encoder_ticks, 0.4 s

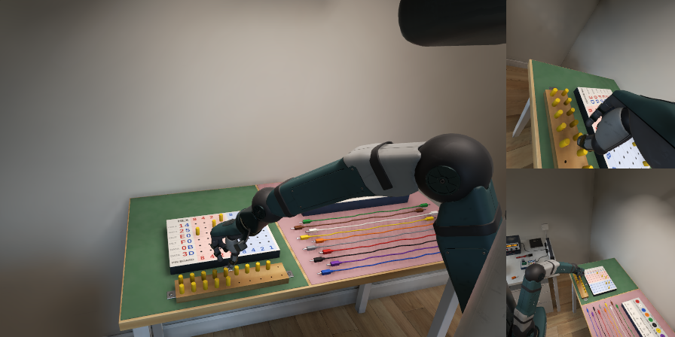R joints -49 19 109 15 0, 415 438 82, 0 0 -100, 65 76 1, 10, tips 14 29 125, 15 65 125, 6 43 74. Torso joints 488. Camera -274 411 692, 89 -5 -45, -4 -100 3
1486,2266,3286,2215,2048,10,14,29,125,15,65,125,6,43,74,488

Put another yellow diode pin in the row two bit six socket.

1473,2270,3345,2159,2048,10,15,29,125,15,66,126,7,44,74,488
